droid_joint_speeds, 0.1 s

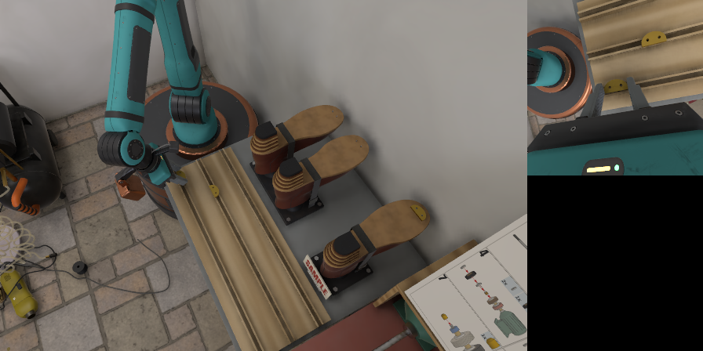R joints 44 -9 128 23 77 48, 409 -219 803, 8 44 -89, 98 -17 0, 41. Camera 982 -348 1707, -40 31 -86, 61 79 0

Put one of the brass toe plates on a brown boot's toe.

[-0.36, -0.24, -0.06, 0.08, 0.14, 0.42, 0.65]
